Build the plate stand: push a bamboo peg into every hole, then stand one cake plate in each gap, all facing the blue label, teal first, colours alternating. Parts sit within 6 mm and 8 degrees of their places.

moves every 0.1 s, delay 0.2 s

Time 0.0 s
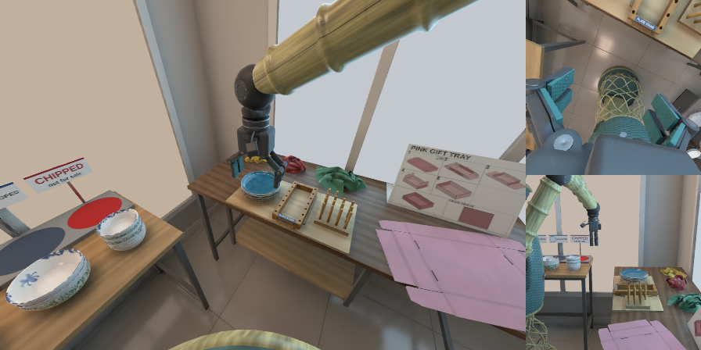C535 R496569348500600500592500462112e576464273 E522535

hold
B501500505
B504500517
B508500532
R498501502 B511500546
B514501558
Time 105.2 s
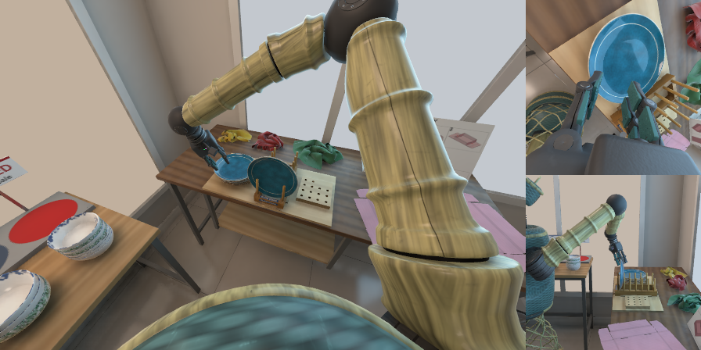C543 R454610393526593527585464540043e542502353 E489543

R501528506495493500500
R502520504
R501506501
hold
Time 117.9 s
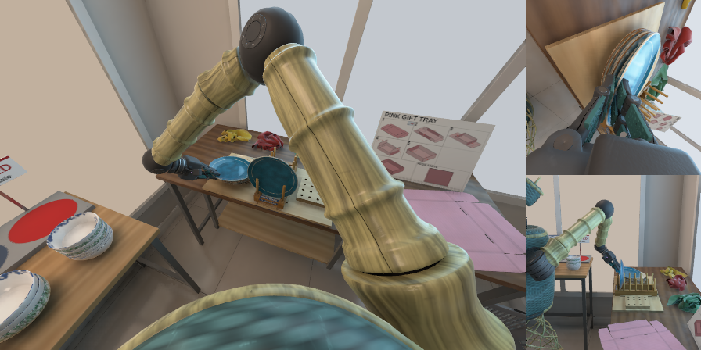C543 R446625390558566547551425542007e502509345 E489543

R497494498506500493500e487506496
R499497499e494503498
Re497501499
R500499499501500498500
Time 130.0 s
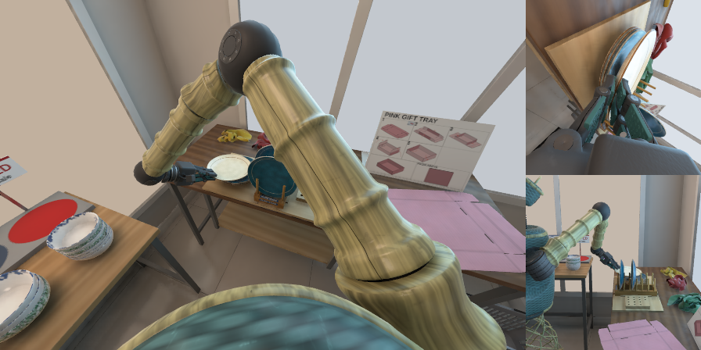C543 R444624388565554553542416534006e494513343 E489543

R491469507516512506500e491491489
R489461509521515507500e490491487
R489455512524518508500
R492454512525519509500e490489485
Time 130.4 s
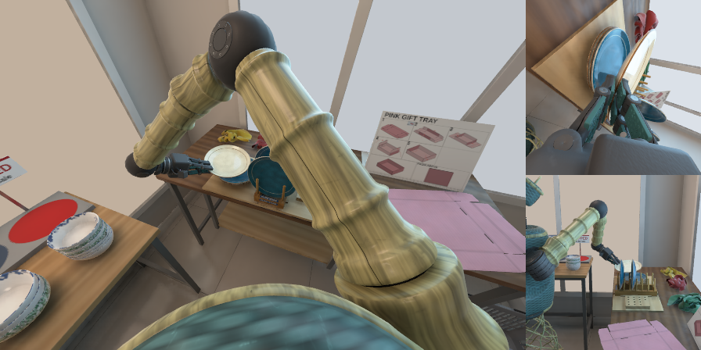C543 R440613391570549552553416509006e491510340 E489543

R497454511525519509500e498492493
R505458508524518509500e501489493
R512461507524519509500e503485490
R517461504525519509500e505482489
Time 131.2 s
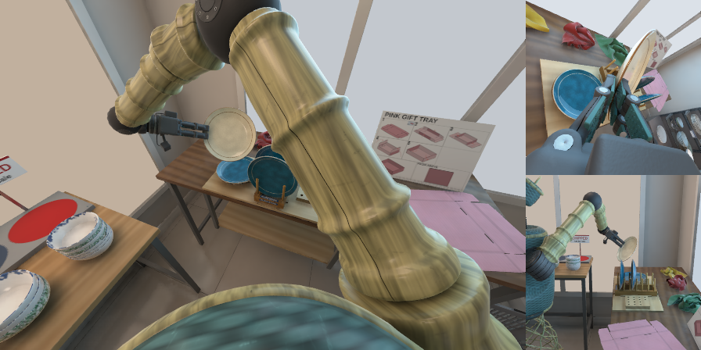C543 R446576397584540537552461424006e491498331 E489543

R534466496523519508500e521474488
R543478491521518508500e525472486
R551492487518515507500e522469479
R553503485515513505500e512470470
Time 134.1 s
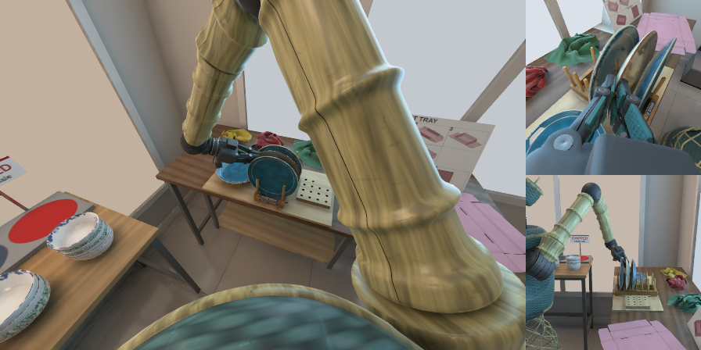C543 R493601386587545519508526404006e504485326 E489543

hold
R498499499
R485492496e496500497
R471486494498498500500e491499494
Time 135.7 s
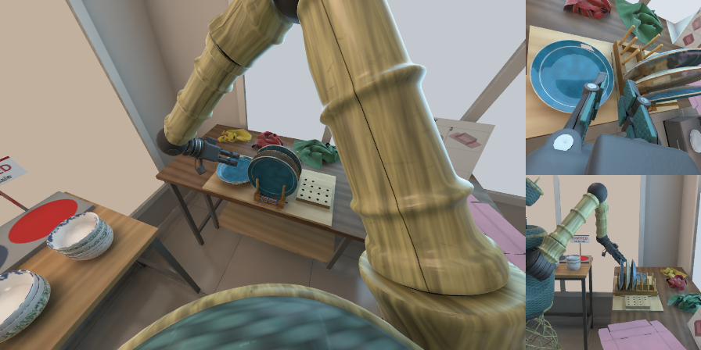C543 R468604388561565546575472440029e516485333 E489543

R486509504481475501500e528512519
R485510504481475500503e527516520
R485510504481475500500e526520521
R485510503480476500504e524523522
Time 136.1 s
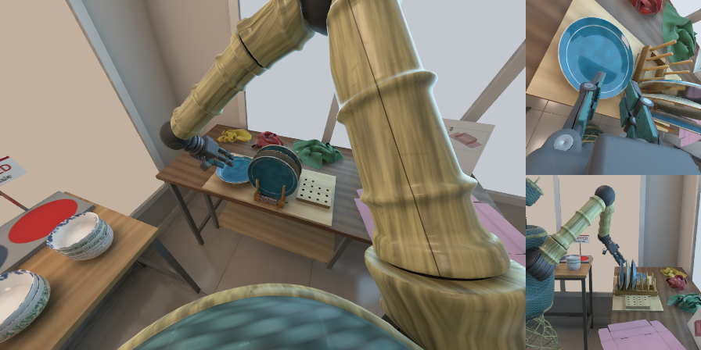C543 R461608390543579544590460483035e528489341 E489543

R486510503480475500500e522525522
R487512504481476500500e519528522
R489513504484479500500e513528519
R491515504487483501500
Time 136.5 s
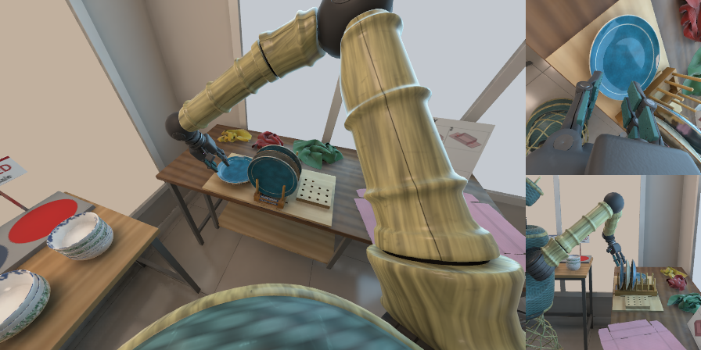C543 R454612391529591531587462530043e538499350 E489543

R496523504491488501500
R501529504495493500500e502522512
R502520503498497500500
hold
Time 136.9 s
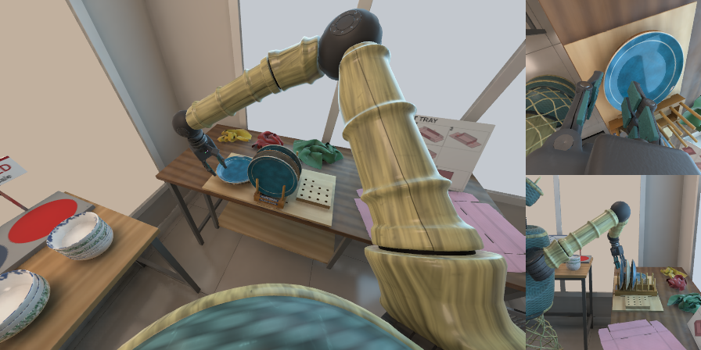C543 R450619393521596519576472559043e542510358 E489543

hold
hold
R502516502
R504530504
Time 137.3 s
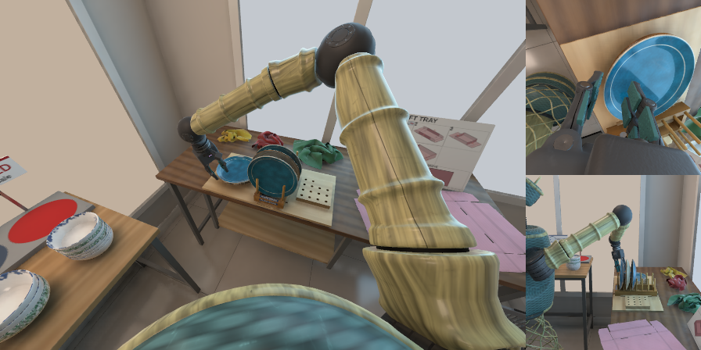C543 R451624394521596518574473561043e542514360 E489543

R503527503e497515507
R501516500501500499497
R498507497504500496500
R494503495507500492493
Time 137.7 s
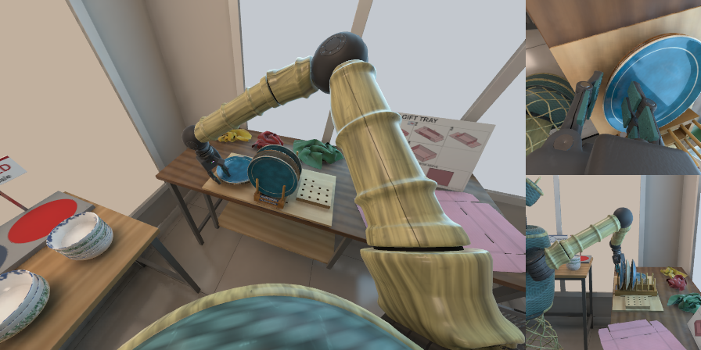C543 R452634395521596517574473561043e541519361 E489543

R491504492509500489500
R491504492509500490496e462495490
R494502494506501493500
R496501496503501497465
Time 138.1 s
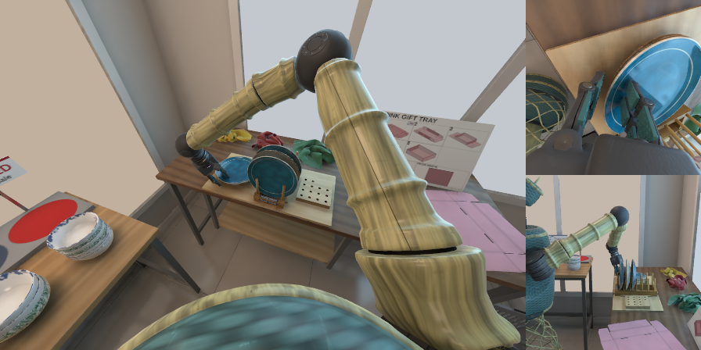C543 R451635394532591526570458558038e529516359 E489543

R497501497501500499500
hold
hold
R498505498
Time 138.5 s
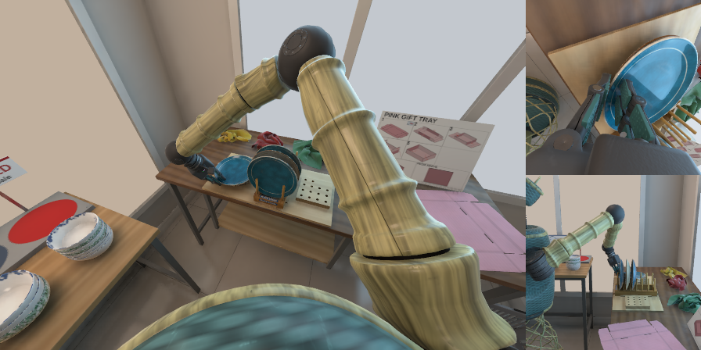C543 R449635393540586533566449554017e521515356 E489543

R498502498
R498499497
R497498497499500501500
R496497497501500500500
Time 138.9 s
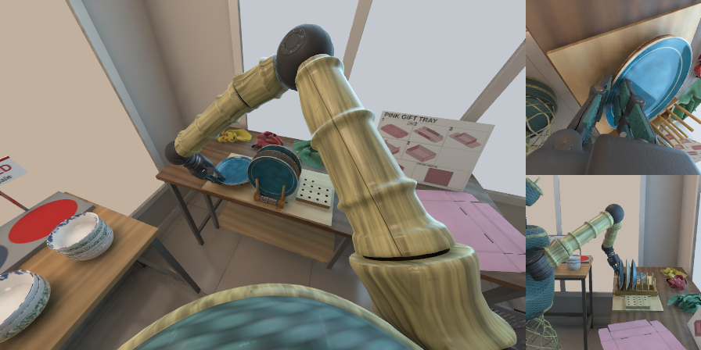C543 R449634393540585533566448554016e521514356 E489543

R496496498501500499500
R498496498501500498500
R498496498502500497500
R497496497503500496500e489499496
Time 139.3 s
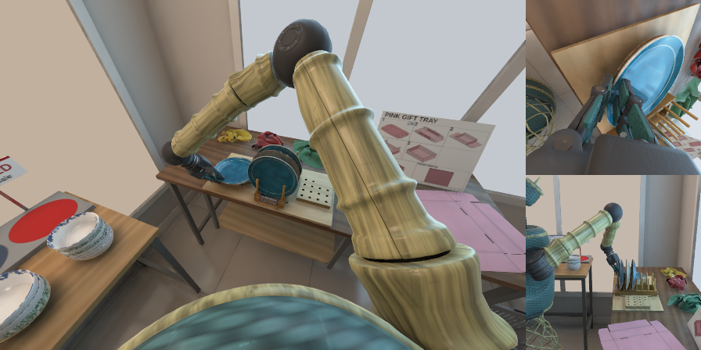C543 R449632392542584535565445553013e519513354 E489543

R496497497503500496500
R497498497504500496500
R497497497504500495500
R496497497504500495500
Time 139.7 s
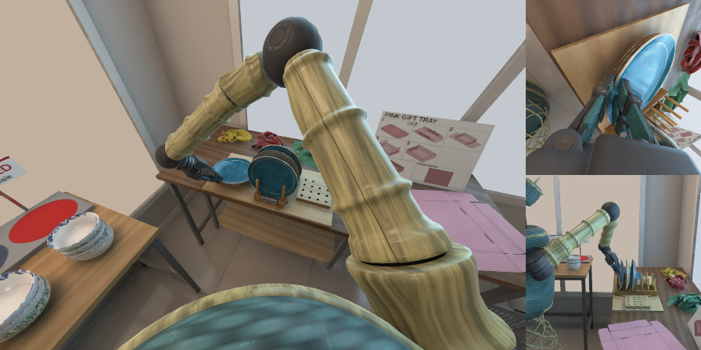C543 R448631391548579539561438550010e513512352 E489543

R496497497503500496500
R496497497503500496500
R496496496505500494500
R495496495507500492500e479503491
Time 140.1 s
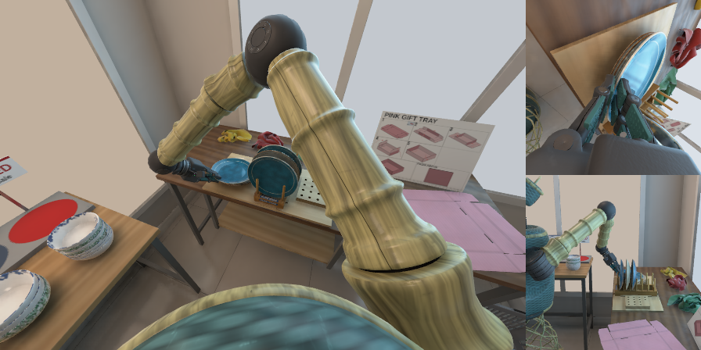C543 R446630390554571544555430545007e505511348 E489543

R494494496508500490500e480509494
R495493497509500489500e481513497
R497495497507500493500e488509498
R498497498
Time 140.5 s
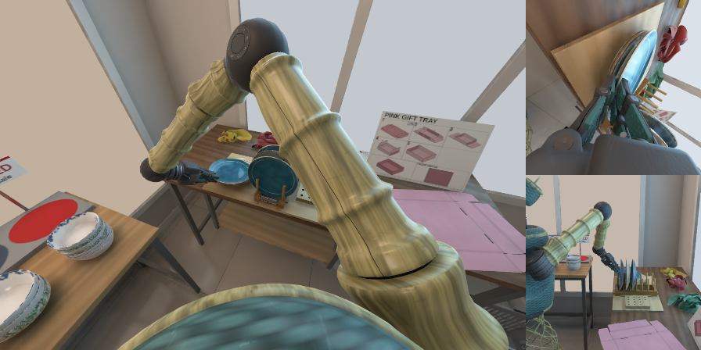C543 R444628389562560550547420538006e496513345 E489543

R500498499
hold
R500499500501500498500
R498494502504502499500
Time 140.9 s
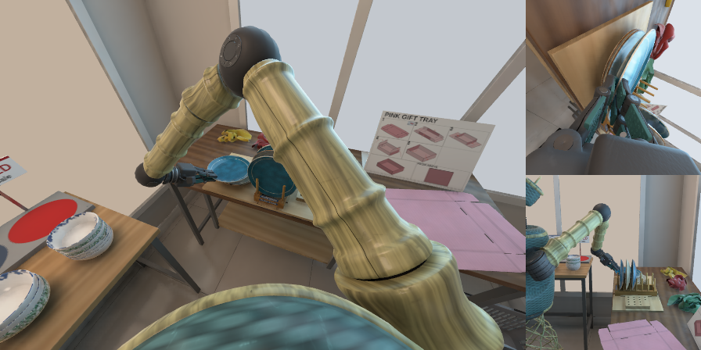C543 R443626388565554554542416534006e494515344 E489543

R497486505508505501500
R496476511512509504500e496493494
R495467516516513506500e496492493
R494459520521516508500e493490489
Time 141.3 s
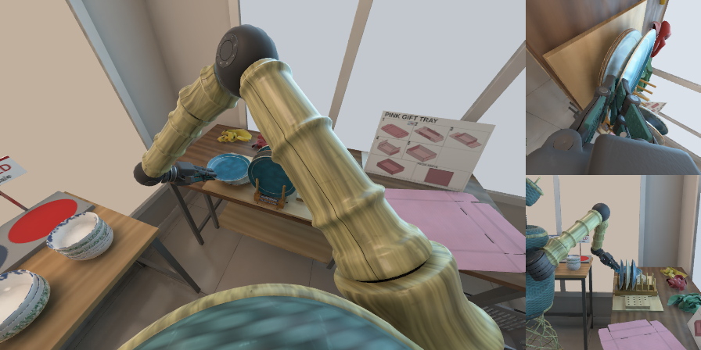C543 R443624389567552554544415528006e492514343 E489543

R493452523524518509500e491489486
R496450524524518509500e492489487
R501450525525519509500e494489489
R510455523525519509500e498490492
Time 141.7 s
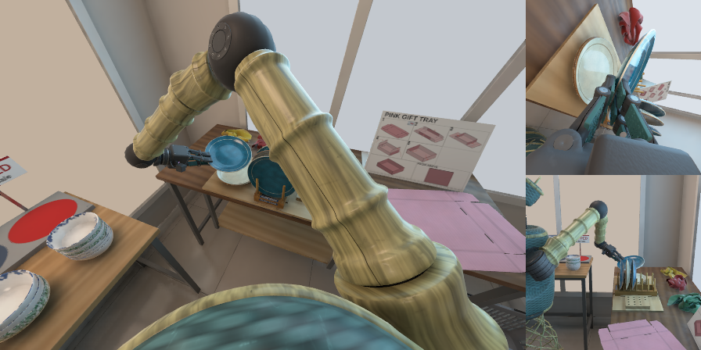C543 R440607398573546551557419491006e490510339 E489543

R517459522525519508500e503489494
R524461521525519508500
R528462520525519509500
R530461519525519509500e514486498
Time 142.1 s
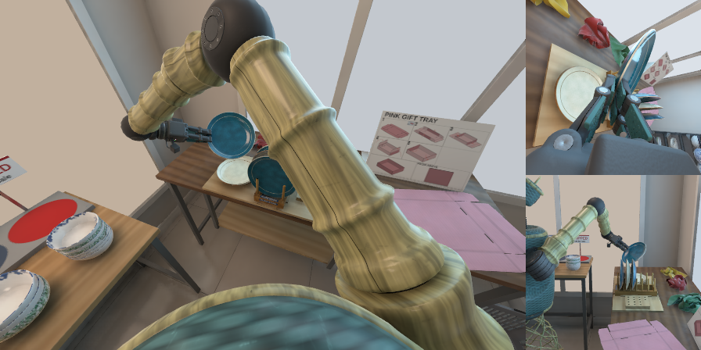C543 R444587408581540543558440446006e490505336 E489543

R531460518524519509500e517487500
R535462516524519509500
R540466512523519508500
R547477504521517507500e528479497
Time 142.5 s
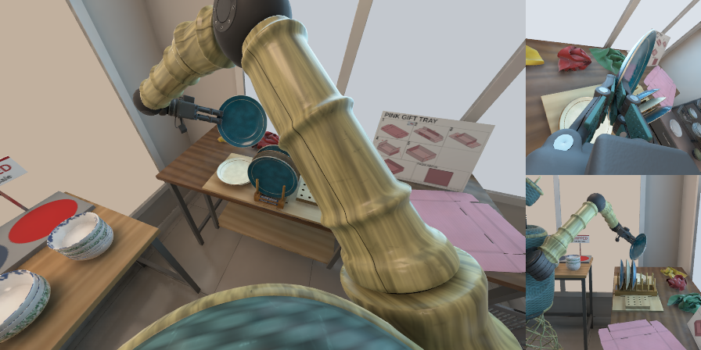C543 R457570417586539532543476413006e497499335 E489543

R553491497519515507500e525473489
R557503493516513506500e522472485
R553511489512511504500e525479491
R546523488508507502500e515486492
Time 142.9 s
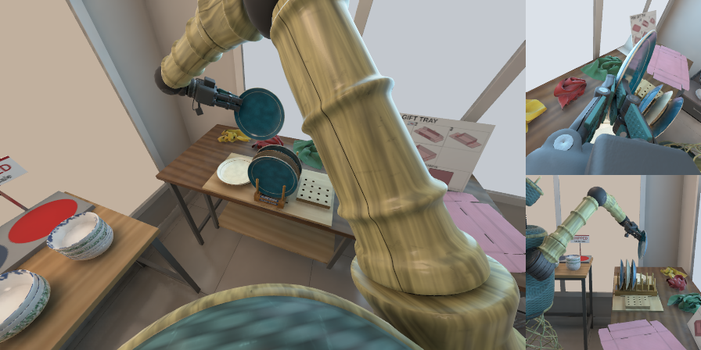C543 R478561419588542522519512403006e508488332 E489543

R538535490504504501500e501493492
R524542491502502500500
R511547494500501499500
R504548497e492520518
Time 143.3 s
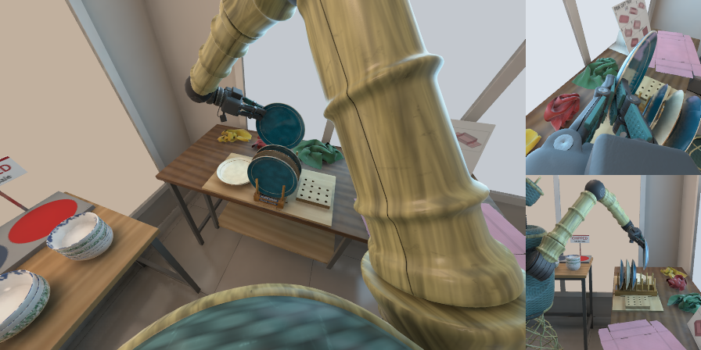C543 R499570415588545518506527404006e515481328 E489543

R501545499e493522519
R499537499
R499527499
R499513499
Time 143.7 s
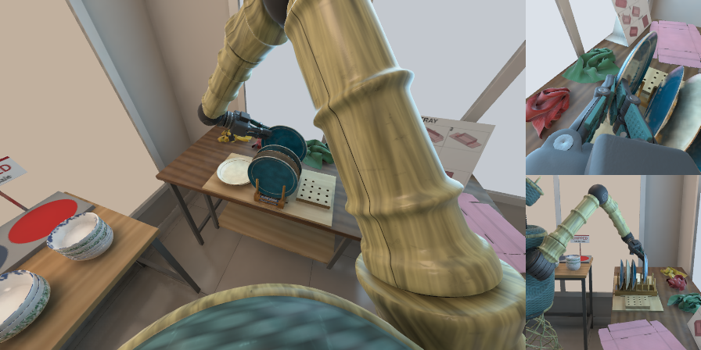C543 R503591413588545517505527404006e512488334 E489543

R500504499
hold
hold
R499498500499500499500
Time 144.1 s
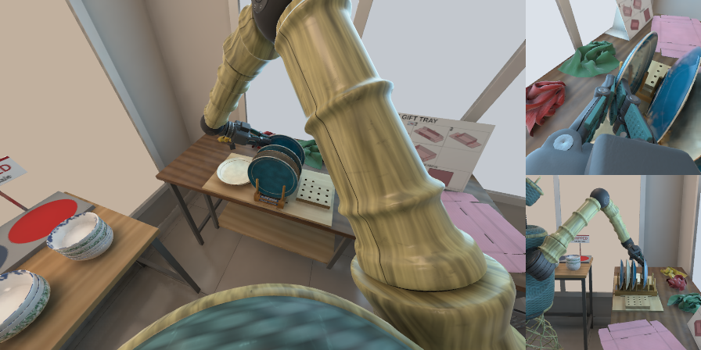C543 R503599413588545517505527404006e510492337 E489543

hold
R500500499
R500501500
R500502500
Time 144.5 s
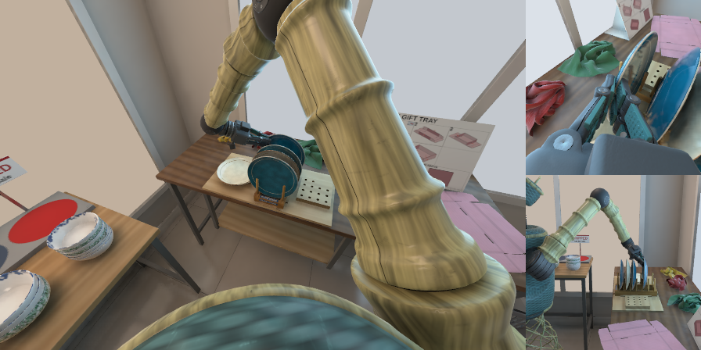C543 R503599414588545517505526404006e510492337 E489543

R500502500
R500502500
hold
hold
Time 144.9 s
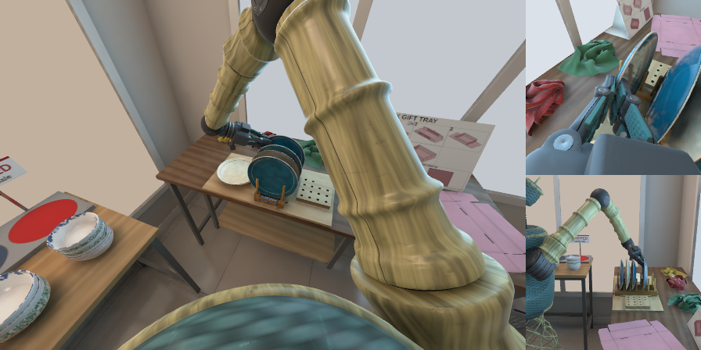C543 R503600414588545517505526404006e510493337 E489543

R501500499500500500510
R501500499500500500508
hold
hold
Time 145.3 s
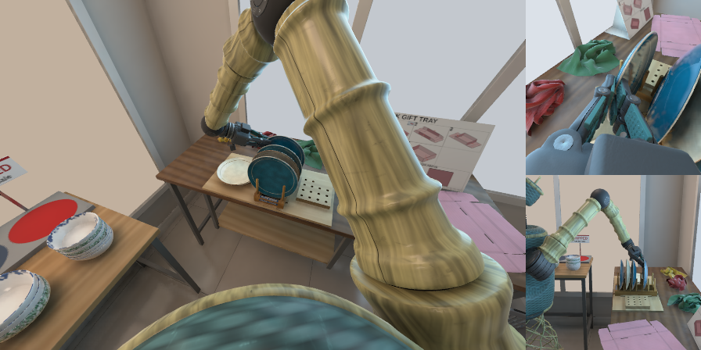C543 R503601414588545517505526404009e510493337 E489543

R497498499e501501501
R484491497e495500497
R471486494499498500500e488499493
R466490492493491500503e490496492
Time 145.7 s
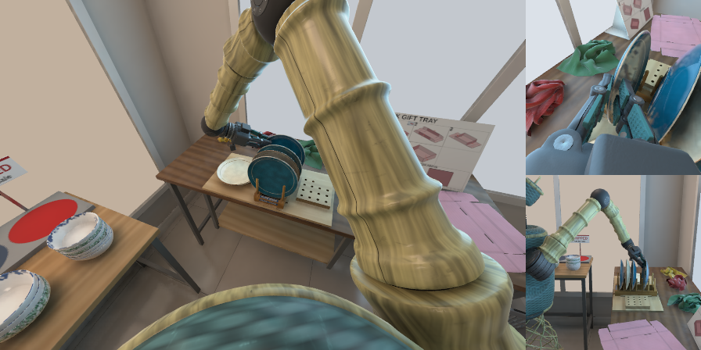C543 R502600414588545517505526404014e510493337 E489543

R470498491487484499505e497494494
R477505492484479500500e504493496
R480509492482476500504e511492498
R481510492481475500500e515493500
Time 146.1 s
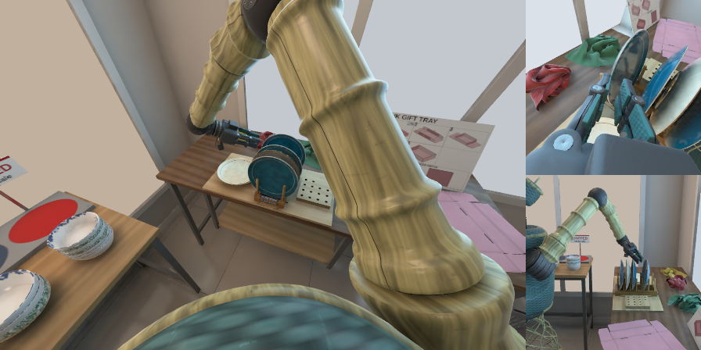C543 R490597411585546524518516403019e507492335 E489543

R481510492480475500500e517494502
R482510492481476500500e519495504
R482509492481476500506e520496506
R481509492481476500500e522498507
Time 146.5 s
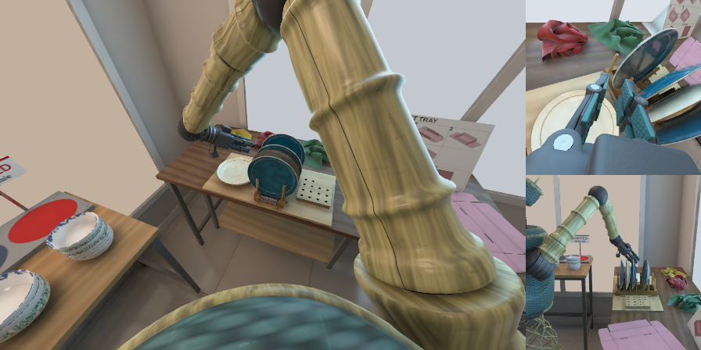C543 R480601407573556539553489416023e512489334 E489543

R481510492481475500503e524501509
R481511492481475501500e525503511
R481510492481476501503e525506513
R481510492480476500500e525509515
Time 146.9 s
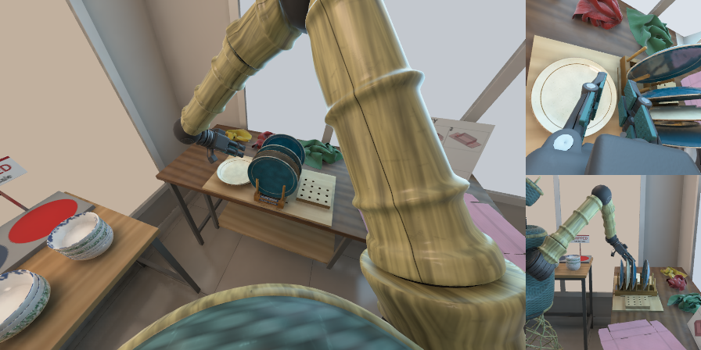C543 R472605404557568546580468448032e521488338 E489543

R481511492480476500503e524512516
R481511492481476500500e523515516
R482511491481475500503e522518518
R482511491481475501500e521521519
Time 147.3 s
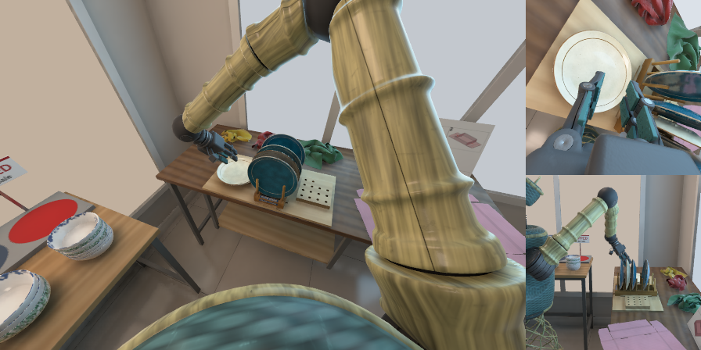C543 R463610400540582541591459492039e531492344 E489543

R482512491481476501500e517525520
R484515493482478500503e512527519
R487517495485481500500e508526517
R494525498490487500500e504525515
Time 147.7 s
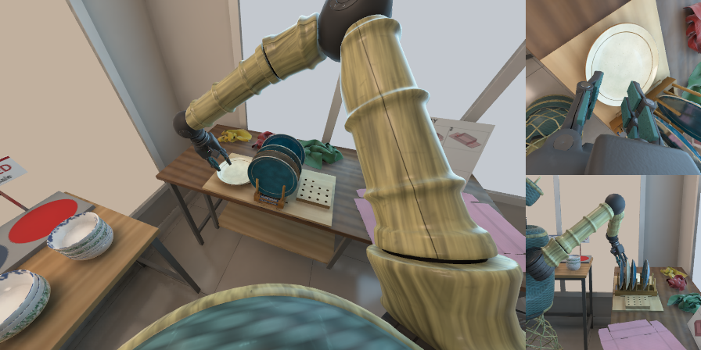C543 R455615396526592529585464538042e539501352 E489543

R501530502494493500500e501523513
R502521502
hold
R500499499
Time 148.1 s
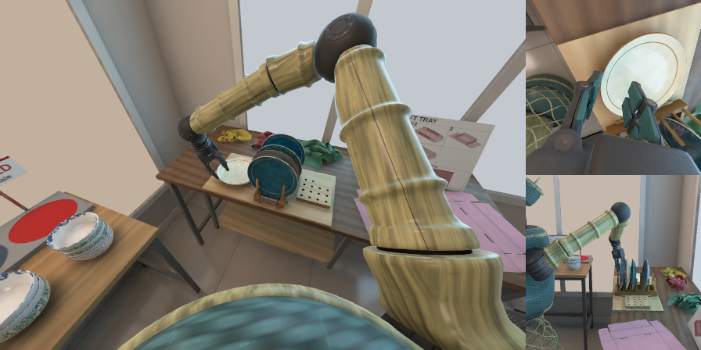C543 R452625395522596518574472561045e541512358 E489543

hold
R500503500
R500516500
R500528499e495514506
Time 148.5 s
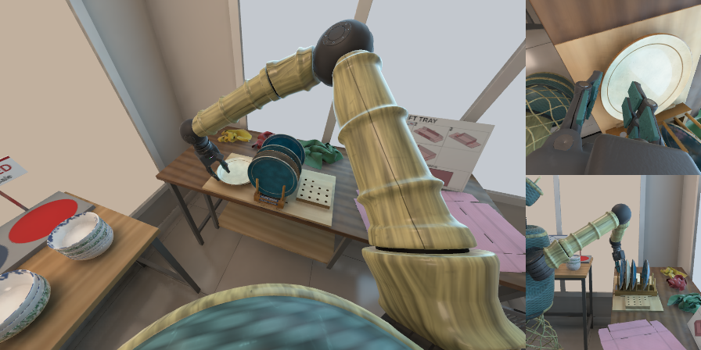C543 R452627395521596517574472561045e541513359 E489543

R500526499e496514506
R500516500501500500496e495508503
R498506498504500496500e484498497
R495503495507500492492e470493492
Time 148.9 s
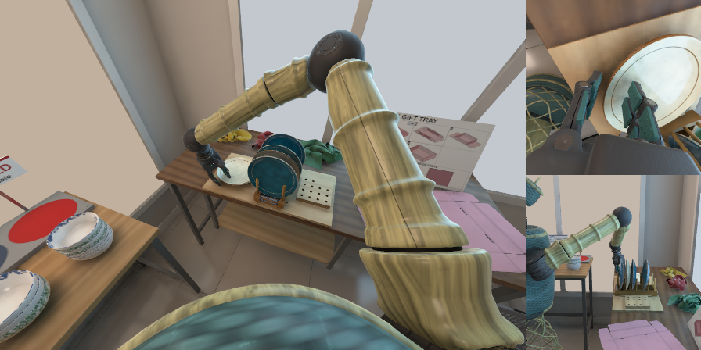C543 R452636395522596517574472561045e539518361 E489543

R493504495509500489500e462492489
R493503495509500489495e461494488
R496502496507500493500e473497491
R497502497504500496466
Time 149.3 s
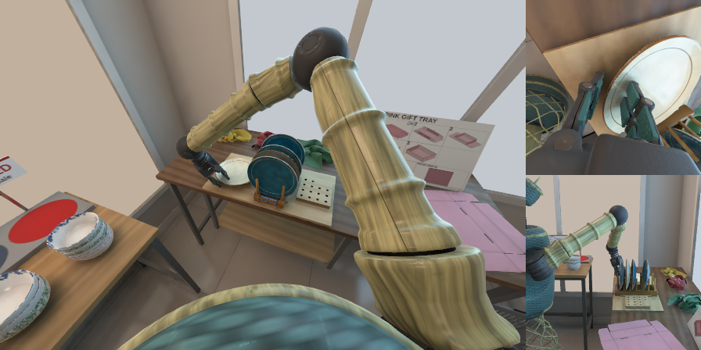C543 R451637394532591526570458558038e527515358 E489543

hold
hold
hold
R499503499
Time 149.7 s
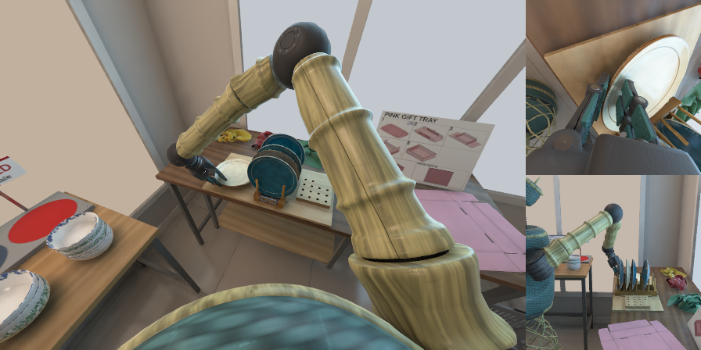C543 R450637394540585533566448554023e518514355 E489543

R499500499
R499497498
R499495498499500501500
R499495499500500500500
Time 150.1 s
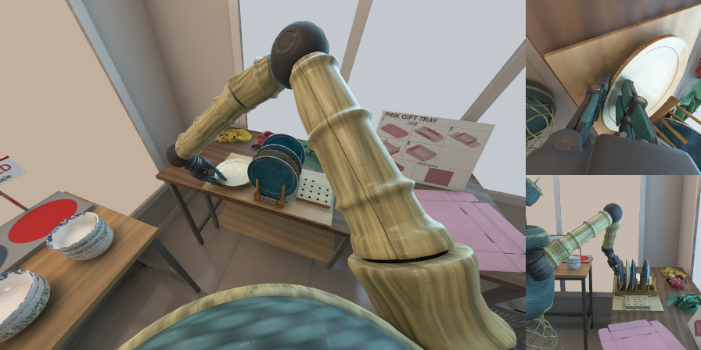C543 R450637393541585534565447554022e518513354 E489543

R498496499501500499500
R498496498501500498500
R497496497501500498500
R497496498502501498500
